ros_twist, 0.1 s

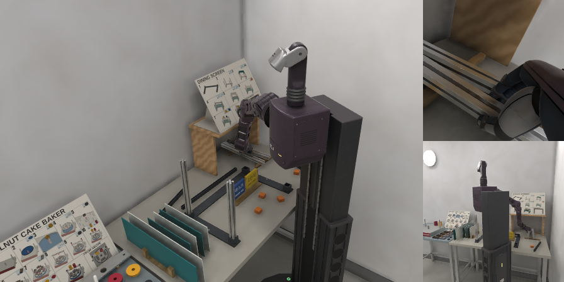R -16 -664 33, 9 -38 -92, -83 -54 14, 16, tips 14 26 104, 16 55 105, 3 54 104, -11 53 102, -23 52 91. Base. Camera 672 1006 1157, -25 -83 -50, -94 33 -7

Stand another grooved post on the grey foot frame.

twist: {linear: {x: -0.050, y: 0.082, z: 0.088}, angular: {x: 0.00, y: 0.00, z: 0.00}}
gripper: {position: 0.001}
thumb: {thumb_x: 0.000, thumb_y: 0.000, thumb_z: 0.000}
index: {index_x: 0.000, index_y: 0.000, index_z: 0.000}
middle: {middle_x: 0.000, middle_y: 0.000, middle_z: 0.000}
ring: {ring_x: 0.000, ring_y: 0.000, ring_z: 0.000}
little: {little_x: 0.000, little_y: 0.000, little_z: 0.000}
cmd_vel: {linear: {x: 0.000, y: 0.000}, angular: {z: 0.00}}
